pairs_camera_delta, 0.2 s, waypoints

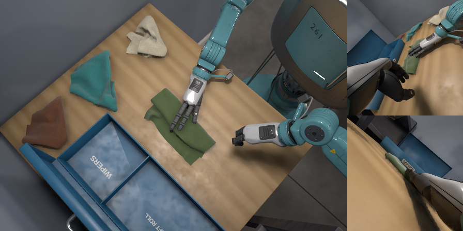R 46 -7 1012, -24 64 73, -44 60 -67, 30, tips 56 104 74, 27 144 97, 5 154 102. L 217 69 837, -1 30 95, 100 -1 1, 31, tips 15 -24 124, 21 -70 125, 4 -70 125. Base. Camera 1773, 1 -29 -96

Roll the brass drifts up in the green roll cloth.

R: position x=+0 y=+0 z=+1 rotation rx=+0.4 ry=+0.0 rz=-0.3 grip=+1 thumb thumb_x=+0 thumb_y=-1 thumb_z=+1 index index_x=+0 index_y=+1 index_z=-2 middle middle_x=+0 middle_y=-1 middle_z=+1 | L: position x=+0 y=+0 z=+0 grip=-1 thumb thumb_x=+0 thumb_y=-1 thumb_z=+0 index index_x=+0 index_y=+0 index_z=+0 middle middle_x=+0 middle_y=+0 middle_z=+0 | base forward=+0 left=+0 turn_left=+0.0
